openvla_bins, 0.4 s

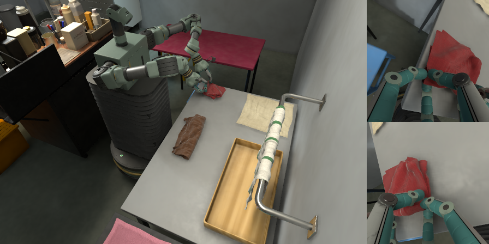R 123 -187 1478, 61 61 50, -79 53 31, 15, tips 0 -15 144, -11 -5 140, -16 10 143. L 170 -263 1551, 49 80 33, 39 14 -91, 3, tips 0 9 145, 9 -5 143, -7 -6 145. Base. Camera 1769, -4 -68 -73

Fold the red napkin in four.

127 127 128 128 128 128 21 128 128 128 128 128 128 128 128 128 127 127 128 128 128 128 0 128 128 128 128 128 128 128 128 128 88 121 128
